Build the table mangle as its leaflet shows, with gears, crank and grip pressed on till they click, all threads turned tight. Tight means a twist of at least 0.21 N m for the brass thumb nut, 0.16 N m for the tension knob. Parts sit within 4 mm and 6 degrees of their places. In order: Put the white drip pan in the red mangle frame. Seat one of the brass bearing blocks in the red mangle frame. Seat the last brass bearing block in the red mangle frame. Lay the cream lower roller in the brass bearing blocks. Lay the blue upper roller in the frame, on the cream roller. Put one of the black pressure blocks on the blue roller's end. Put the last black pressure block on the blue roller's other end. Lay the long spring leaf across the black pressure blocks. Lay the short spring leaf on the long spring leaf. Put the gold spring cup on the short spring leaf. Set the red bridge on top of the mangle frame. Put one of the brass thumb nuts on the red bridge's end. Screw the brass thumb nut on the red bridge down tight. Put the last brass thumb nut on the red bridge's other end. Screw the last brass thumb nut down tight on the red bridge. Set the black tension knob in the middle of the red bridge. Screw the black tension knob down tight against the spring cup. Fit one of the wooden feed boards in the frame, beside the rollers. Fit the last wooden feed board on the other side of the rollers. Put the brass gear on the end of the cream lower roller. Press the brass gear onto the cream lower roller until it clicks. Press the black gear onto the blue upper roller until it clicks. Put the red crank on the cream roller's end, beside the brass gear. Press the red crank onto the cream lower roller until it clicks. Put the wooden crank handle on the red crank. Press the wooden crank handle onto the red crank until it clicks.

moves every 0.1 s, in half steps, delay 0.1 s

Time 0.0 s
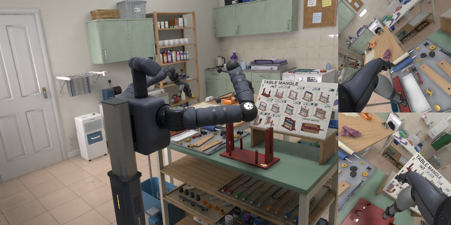C515 R599590644500600500572500570096t515488623i521606624m504606625r487607622l472604602e585589562 L519598709500600500428500430096t515512623i521394624m504394625r487393622l472396602e433579724

hold
R500498485
R502494460
R504492434
R504490419
R504490410
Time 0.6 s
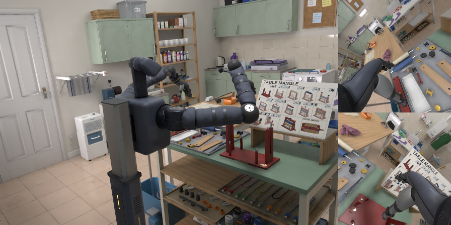C515 R600589634500600500572500570096t515488623i521606624m504606625r487607622l472604602e584590555 L519598709500600500429500430096t515512623i521394624m504394625r487393622l472396602e433579724

R504490410
R505490413
R504488415
R503490423
R503492438
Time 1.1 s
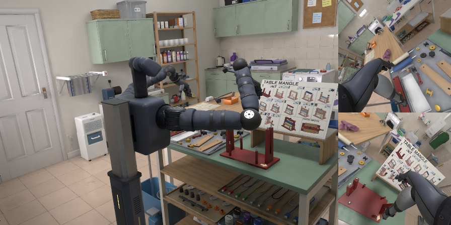C515 R601586610500600500572500570096t515488623i521606624m504606625r487607622l472604602e580590534 L519598709500600500428500430096t515512623i521394624m504394625r487393622l472396602e433579724

R501496461
R502498486
hold
hold
hold
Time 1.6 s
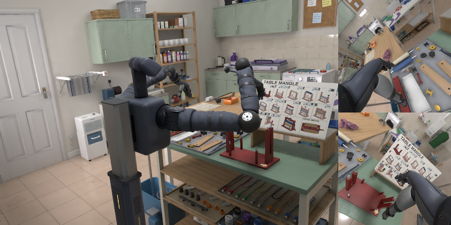C515 R602586604500600500572500570096t515488623i521606624m504606625r487607622l472604602e576590526 L519598709500600500429500430096t515512623i521394624m504394625r487393622l472396602e433579724

R497500501
R496502505504500502500
R493502510507502505500
R488504517510502511500
R481506524515502515500
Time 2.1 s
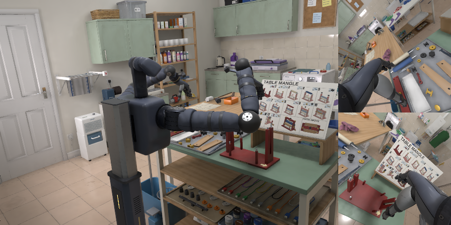C515 R600586605497600503572500569096t515488623i521606624m504606625r487607622l472604602e576590526 L519598709500600500429500430096t515512623i521394624m504394625r487393622l472396602e433579724

R474508530520504519500e493502491
R468508534525506524500e491500485
R462506538526508531500e492500483
R453504543529508539500e494502484
R450500546532512547500e493502482
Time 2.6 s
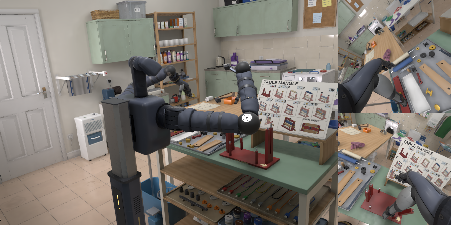C515 R591588615475594524575503566096t515488623i521606624m504606625r487607622l472604602e575591524 L519598709500600500428500430096t515512623i521394624m504394625r487393622l472396602e433579724

R446496544534514554500e491504481
R444488544534516563500e489502480
R445478542535520571500e488502477
R447470538534524582500e486502477
R455466535533526590500e485502474
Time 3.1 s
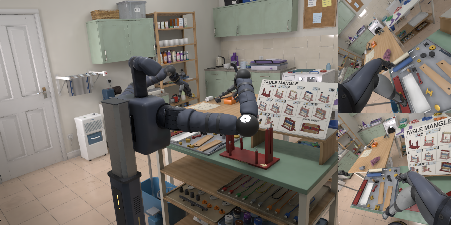C515 R574583628437555555576529558096t515488623i521606624m504606625r487607622l472604602e573591519 L519598709500600500429500430096t515512623i521394624m504394625r487393622l472396602e433579724

R468458530529528600500e484500476
R483454523528530608500e484498476
R501456518525532615500e482498475
R521460511521532622500e482498475
R540458502522532627500e480496476
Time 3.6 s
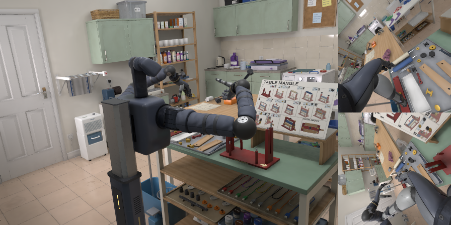C515 R570569636444472578537576554096t515488623i521606624m504606625r487607622l472604602e568591513 L519598709500600500429500430096t515512623i521394624m504394625r487393622l472396602e433579724

R556442491529530626500e483494480
R565420480536526618500
R573414472541524611500
R578428466540520609500
R578450460540518609500
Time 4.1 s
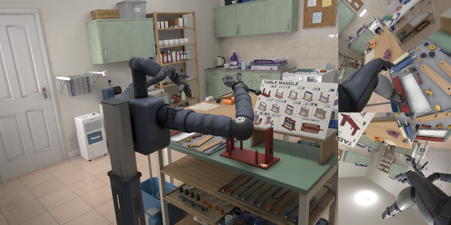C515 R590549632526429566468558575096t515488623i521606624m504606625r487607622l472604602e564590508 L519598709500600500429500430096t515512623i521394624m504394625r487393622l472396602e433579724

R577472457539516608500
R571494456537516607500
R564514458536514605500
R552532461533514601500
R539546465530514598500
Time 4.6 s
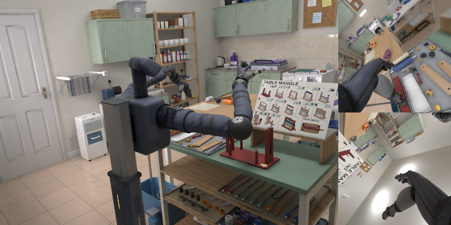C515 R612548619588474539456486589096t515488623i521606624m504606625r487607622l472604602e562589506 L519598709500600500428500430096t515512623i521394624m504394625r487393622l472396602e433579724

R525554467527514594500
R513562471524514591500
R503578477522516590500
R497592481520518591500
R490596483516520590500
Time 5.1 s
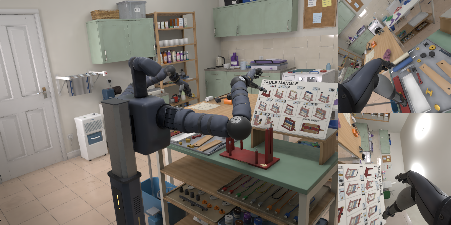C515 R617569611584547528503445583096t515488623i521606624m504606625r487607622l472604602e561588504 L519598709500600500429500430096t515512623i521394624m504394625r487393622l472396602e433579724

R479590482513520582500
R472578484508520573500
R468566484505520563500
R470554485504518556500
R471544486502516546500
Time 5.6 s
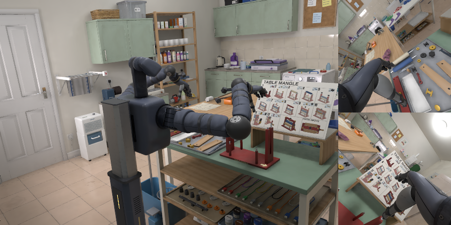C515 R608593606539589523554458573096t515488623i521606624m504606625r487607622l472604602e560587504 L519598709500600500429500430096t515512623i521394624m504394625r487393622l472396602e433579724

R474534489499514537500
R478526491500512530500
R483518493499508522500
R491510496499504513500
R496504498
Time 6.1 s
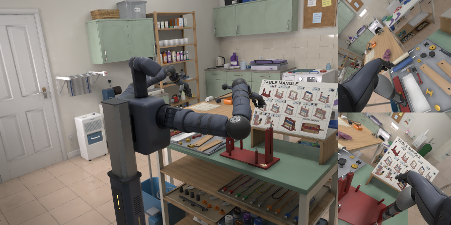C515 R602601604514597520571476566096t515488623i521606624m504606625r487607622l472604602e560587504 L519598709500600500429500430096t515512623i521394624m504394625r487393622l472396602e433579724

hold
hold
L468500508
L434500517
L408502526
L399502528
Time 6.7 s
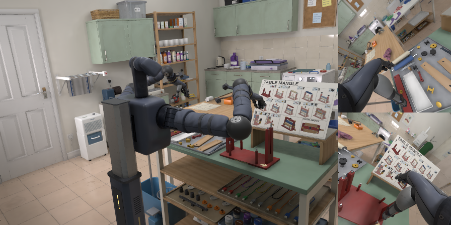C515 R602601603513597520571477566096t515488623i521606624m504606625r487607622l472604602e560587504 L513598710500600500429500430096t515512623i521394624m504394625r487393622l472396602e426580725

L396502529
R500500500 L399502528
L399502526
L399502526
L406502525
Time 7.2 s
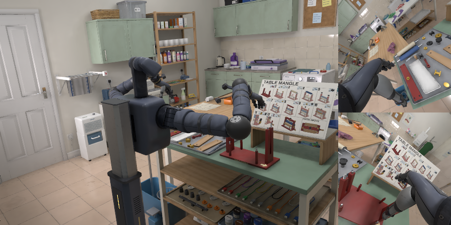C515 R602601604513597520571477566096t515488623i521606624m504606625r487607622l472604602e560587504 L486598718500600500429500430096t515512623i521394624m504394625r487393622l472396602e397585721

L421502523
L436502518
L446502514
L468500508
hold
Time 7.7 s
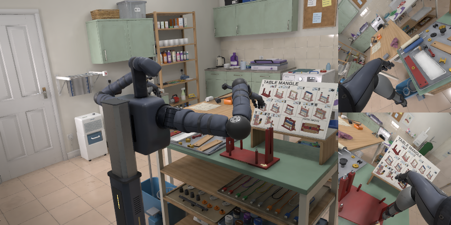C515 R601601604513597520571477566096t515488623i521606624m504606625r487607622l472604602e560587504 L465599723500600500428500430096t515512623i521394624m504394625r487393622l472396602e375588710

hold
hold
L500500500502500501500
hold
B500500504
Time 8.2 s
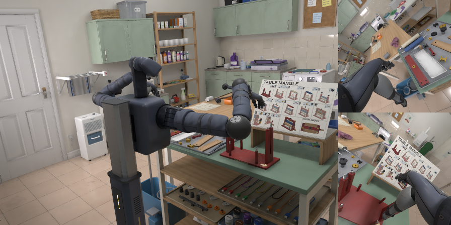C515 R602601604513597520571477566096t515488623i521606624m504606625r487607622l472604602e560587504 L464599724500600500428500430096t515512623i521394624m504394625r487393622l472396602e374588709

B500500511
B500500519
L499500502 B500500526
R499500502 B500500533
L497500501 B500500541
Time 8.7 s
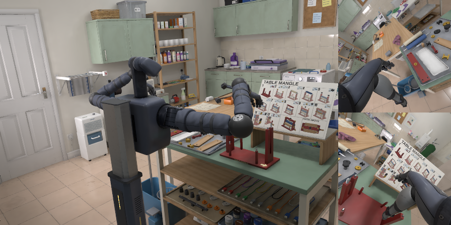C515 R601601611512597521568477570096t515488623i521606624m504606625r487607622l472604602e564587509 L457599724500600500432500427096t515512623i521394624m504394625r487393622l472396602e368588705

R499500502 B500500547
B500500553
B500500559
L498500499 B500500565
R497498501 B500500569
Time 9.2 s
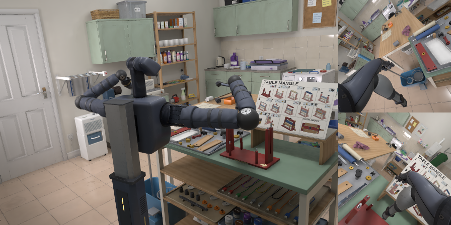C515 R594601638508597523554477581096t515488623i521606624m504606625r487607622l472604602e577588532 L432599723500600500447500415096t515512623i521394624m504394625r487393622l472396602e348588688

B500500573
B500500577
R500500500 B500500580
L498500499 B500500582
B500500583
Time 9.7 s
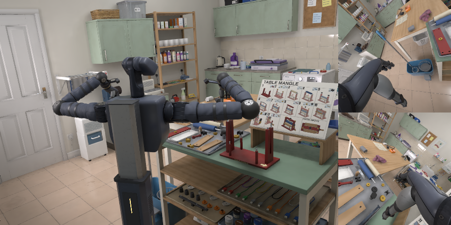C515 R575601677501597524530477593096t515488623i521606624m504606625r487607622l472604602e589588570 L396599713500600500472500404096t515512623i521394624m504394625r487393622l472396602e325588656

B500500584
B500500584
R500500500 B500500584
B500500583
B500500581
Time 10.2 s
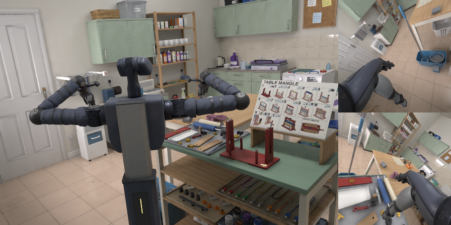C515 R542601711494597523499477597096t515488623i521606624m504606625r487607622l472604602e588588614 L360599690500600500503500400096t515512623i521394624m504394625r487393622l472396602e311588613

B500500578
B500500574
B500500570
B500500566
B500500561
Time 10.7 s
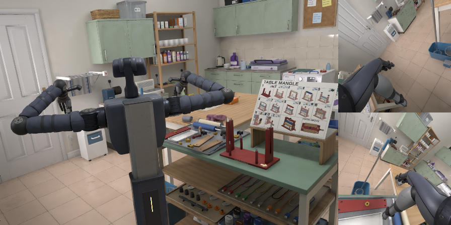C515 R504601732487597520472477593096t515488623i521606624m504606625r487607622l472604602e576588652 L336599660500600500532500405096t515512623i521394624m504394625r487393622l472396602e310588573

B500500555
B500500549
R503500499 L501500503 B500500542
B500500535
B500500528
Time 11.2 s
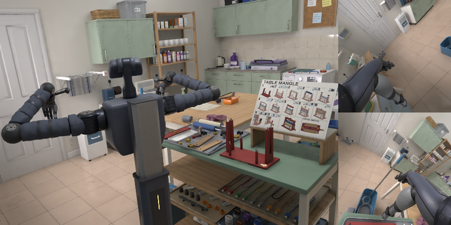C515 R475601740484597517454477585096t515488623i521606624m504606625r487607622l472604602e561588676 L324599636500600500550500413096t515512623i521394624m504394625r487393622l472396602e317588546

B500500521
R503500499 B500500513
L502498501
B505500501
R502500501 B513500500
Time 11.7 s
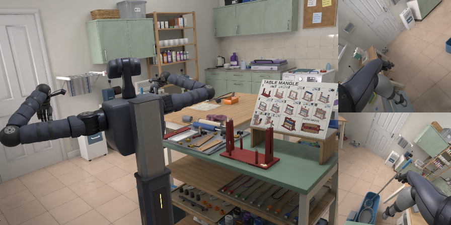C515 R465601741483597516448477582096t515488623i521606624m504606625r487607622l472604602e555587683 L321599627500600500556500417096t515512623i521394624m504394625r487393622l472396602e320588537

L498502506 B524500500
B534500500
B543500500
B551500500
B558500501
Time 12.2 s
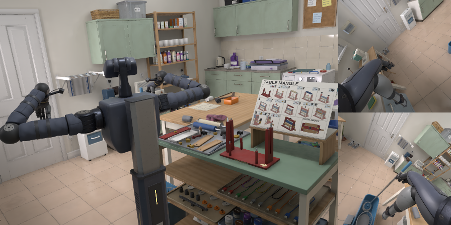C515 R457601753482597516448477582096t515488623i521606624m504606625r487607622l472604602e547587695 L314599639499600500556500417096t515512623i521394624m504394625r487393622l472396602e312588549

B563500501
B566500501
B568500501
B568500501
B567500501
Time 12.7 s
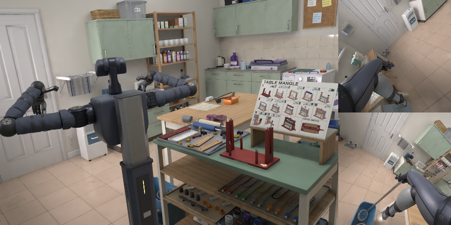C515 R437601782482597516447477582096t515488623i521606624m504606625r487607622l472604602e528587723 L294599667500600500556500417096t515512623i521394624m504394625r487393622l472396602e293588577

B564500501
B559500501
B552500501
B545500500
B536500500
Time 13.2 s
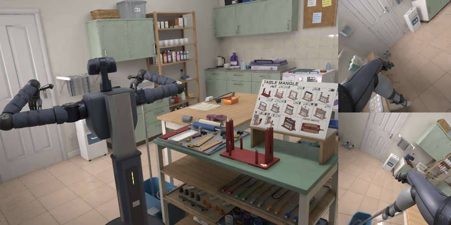C515 R418601810482597516447477582096t515488623i521606624m504606625r487607622l472604602e509587751 L275599695500600500556500417096t515512623i521394624m504394625r487393622l472396602e275588604

B526500500
B516500500
hold
B501500497
B499500492
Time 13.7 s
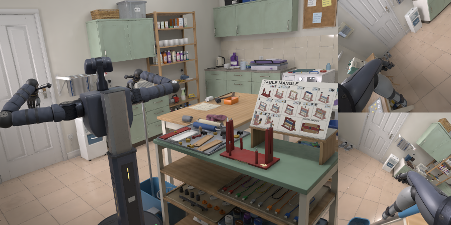C515 R411601820483597516447477582096t515488623i521606624m504606625r487607622l472604602e502587762 L268599705500600500556500417096t515512623i521394624m504394625r487393622l472396602e268588614

B500500488
B500500486
B500500488
B500500492
hold
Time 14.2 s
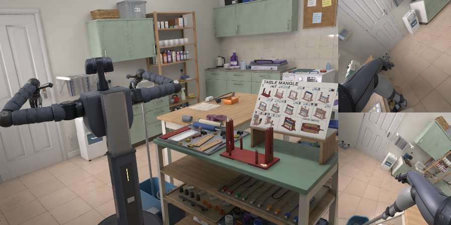C515 R417601819483597517450477584096t515488623i521606624m504606625r487607622l472604602e506587757 L270599710500600500553500415096t515512623i521394624m504394625r487393622l472396602e266588619

B500500499
hold
B500500499
B500500498
B500500497
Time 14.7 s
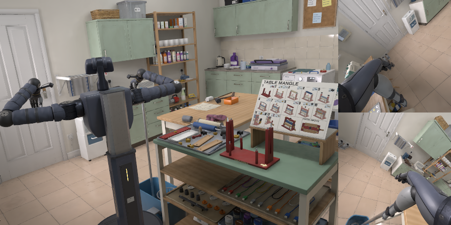C515 R418601819483597517451477584096t515488623i521606624m504606625r487607622l472604602e506587757 L271599711500600500552500415096t515512623i521394624m504394625r487393622l472396602e265588620

B500500496
B500500496
B500500495
B500500495
B500500494
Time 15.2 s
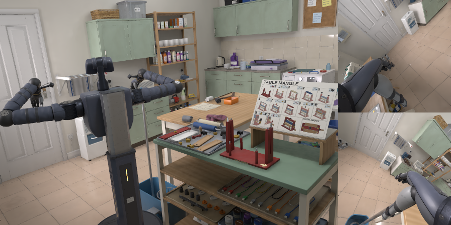C515 R420601818483597517452477585096t515488623i521606624m504606625r487607622l472604602e508587755 L271599712500600500551500414096t515512623i521394624m504394625r487393622l472396602e265588622

B500500494
B500500493
B500500493
B500500493
B500500493
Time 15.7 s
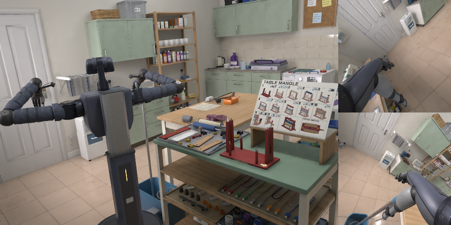C515 R424601818484597518454477586096t515488623i521606624m504606625r487607622l472604602e510587752 L272599715500600500549500413096t515512623i521394624m504394625r487393622l472396602e264588625

B500500492
B500500492
B500500491
B500500491
B500500491
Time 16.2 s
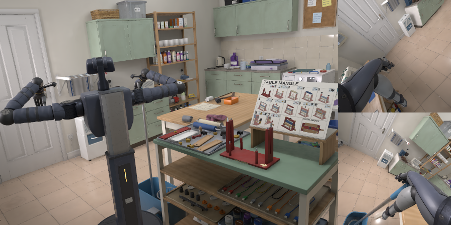C515 R428601817484597518457477587096t515488623i521606624m504606625r488607622l472605602e512587749 L274599719500600500547500412096t515512623i521394624m504394625r487393622l472396602e262588629

B500500492
B500500491
B500500491
B500500491
B500500491
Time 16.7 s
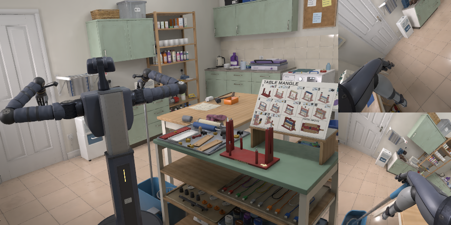C515 R433601816485597519460477588096t515488623i521606624m504606625r488607622l472605602e515587745 L275599723500600500544500410096t515512623i521394624m504394625r487393622l472396602e261588634

Rl500499501 B500500491
B500500491
B500500491
B500500492
B500500492
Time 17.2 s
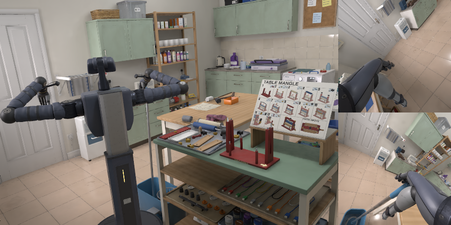C515 R438601815486597519463477590096t515488623i521606624m504606625r488607622l472605602e517587741 L277599727500600500541500409096t515512623i521394624m504394625r487393622l472396602e260588638

Rl500498501 B500500492
B500500492
B500500493
B500500493
B500500494
